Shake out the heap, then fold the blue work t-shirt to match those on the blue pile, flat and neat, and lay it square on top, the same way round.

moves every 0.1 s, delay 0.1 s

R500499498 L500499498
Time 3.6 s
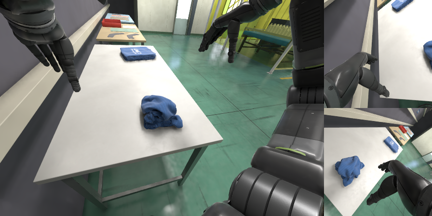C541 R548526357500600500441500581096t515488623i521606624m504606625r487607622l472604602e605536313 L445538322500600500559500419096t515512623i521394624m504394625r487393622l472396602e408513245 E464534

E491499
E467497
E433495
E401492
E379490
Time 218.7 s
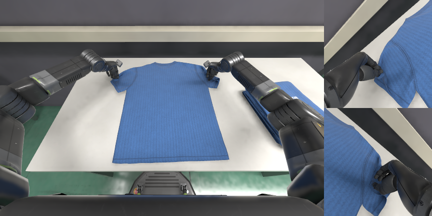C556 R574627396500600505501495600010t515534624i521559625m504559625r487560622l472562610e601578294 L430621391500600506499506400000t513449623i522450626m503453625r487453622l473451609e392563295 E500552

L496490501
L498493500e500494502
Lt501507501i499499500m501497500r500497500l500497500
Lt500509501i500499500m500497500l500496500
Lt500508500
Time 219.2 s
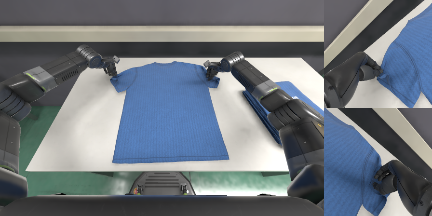C556 R574627396500600505501495600010t515534624i521559625m504559625r487560622l472562610e601578294 L428618392500600506499506400000t514451623i522447626m504452625r487451622l473450609e392561295 E500552

L500499499t500500498i500505498m500499500
Li500505499
Rt500500501 Lt500501500i500503500m499498501
Lt499501500
L504499498t499502500i500502499m499497501r500499500l500499500
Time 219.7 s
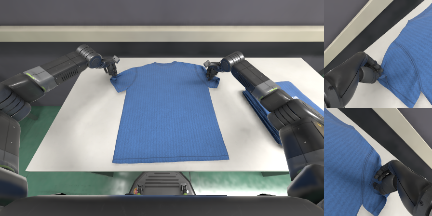C556 R574627396500600505501495600010t515534625i521559625m504559625r487560622l472562610e601578294 L428618392500600505499505400000t514453622i524448626m503452624r487450622l473447609e392561295 E500552

L511500497t499507501i500497501m499493502r500496500l499496500
L518501496t499512501i500493501m498489502r500492500l500495500
L519501496t500512501i501488502m500489501r500492500l500495500
L519500496i500488502m500494500l500494500
Rt499500499 L519500495i500490501m501498500
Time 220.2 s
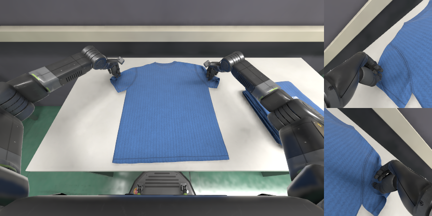C556 R574627396500600505501495600010t515534625i521559625m504559625r487560622l472562610e601578294 L435619391500600505499505400008t513466623i523444627m502441626r487441622l473442609e394562297 E500552

L517503496t501500501i499493500
Rt499499499 L511507497i499495500m501500500
L505512498i500496500
L501516498i500496499m501500499
Rr500499500l501499500 L500514499t501499500m501501499
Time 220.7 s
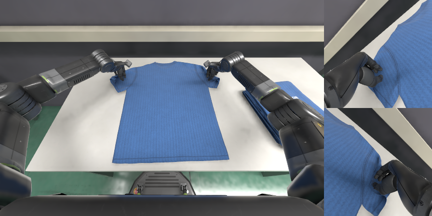C556 R574627396500600505501495600011t515534624i521559625m504559625r487560622l472562610e601578294 L441623390500600505499505400011t514467624i522441628m503440626r487440622l472438609e396565298 E500552

Rt500505499i500498500m500499500r500494500l501495500 L500506499i499498499
Rt501510497i500495498m500497499 Li499502498
Rt501514496i499493498m500496499
Rt501509497i499496498l500498499 Li500502499
Rt500502500i500499500m500499500
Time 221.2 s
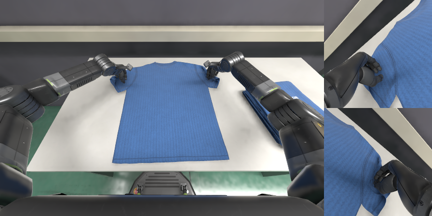C556 R574627396500600505501495600000t516544621i521554624m504556624r487554622l473557610e601578294 L441626389500600505499505400010t515466624i521441625m504441625r487440622l472438609e397566297 E500552

R501499500t500498501r500499500l500498500 L498499500
R507499502t500496502i500500501 L492499502
R513498504t500496502r500498500 L485499504
R516498504t500496501i500501500l500499500 L483499504e497496499
R517498504t500498501m500500501r500498500l500499500 L483499504
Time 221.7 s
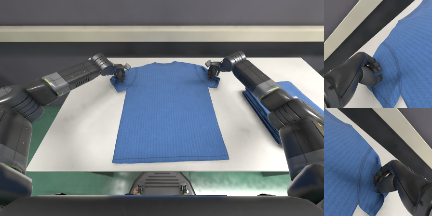C556 R578627397500600505501495600000t515540623i521555625m504556624r487553622l473555609e601577295 L437626391500600505499505400010t515466624i521440626m504441625r487440622l472438609e396566297 E500552

R517498504t500498501i500501501l500499500 L483498504
R516498505 L483498504
R516498505l500499500 L483498504
R515498504i500499500m500499500r500499500l500498500 L483499504
R515498504 L483499504
